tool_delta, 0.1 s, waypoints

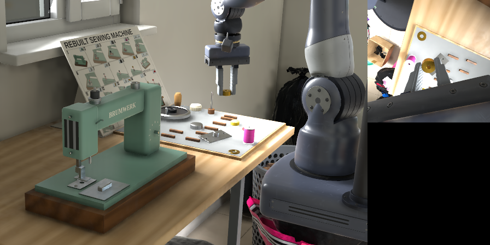R 130 381 1548, 4 100 1, -98 4 -22, 25. Base. Camera 558, 1 29 96, 100 -4 0

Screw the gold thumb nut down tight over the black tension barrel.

R549569447499498456475 B500500500
